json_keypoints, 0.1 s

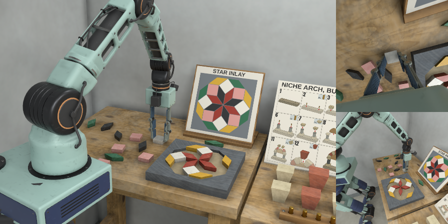R 567 74 33, 0 0 -100, 18 -98 0, 40. Base. Camera -520 -667 652, 78 51 -37, 55 -83 2
{"arm": {"points": [567.3, 73.9, 153.0, 561.5, 103.8, 33.1, 572.4, 44.3, 32.9]}, "base": [0.0, 0.0, 0.000]}

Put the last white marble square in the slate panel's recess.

{"arm": {"points": [567.1, 73.9, 155.2, 561.7, 102.3, 35.2, 572.1, 45.8, 35.1]}, "base": [-0.1, -0.2, 0.000]}
